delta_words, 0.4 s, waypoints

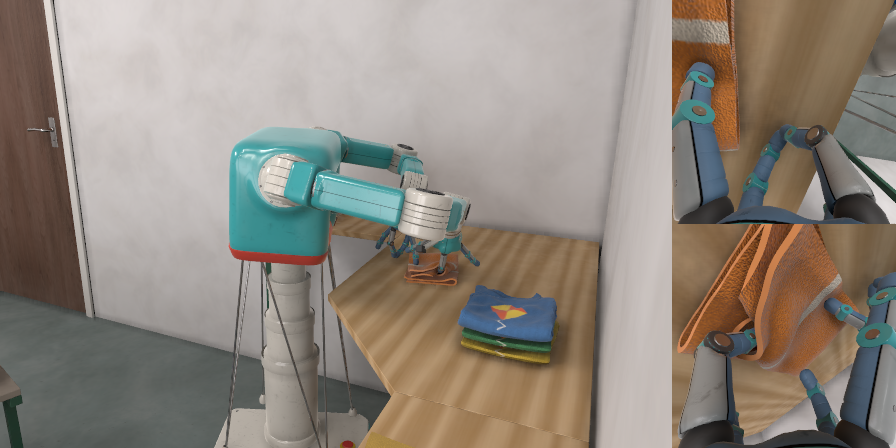R 293 515 1428, 2 83 56, 24 -55 80, 54, tips 0 -34 124, 96 0 108, 0 34 124, -92 0 112. L 177 542 1546, -23 97 -11, -75 -25 -61, 0, tips 0 3 122, 83 0 118, 0 -4 122, -75 0 122. Base. Camera 564, 0 28 96, 100 0 0

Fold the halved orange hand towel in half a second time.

R right 52 up 3 near 3 close 1t500501499i499500500m500500500r496500496 L down 1 away 1 tipaway 0t500477481i495500503m500533469r500500499 B500500500
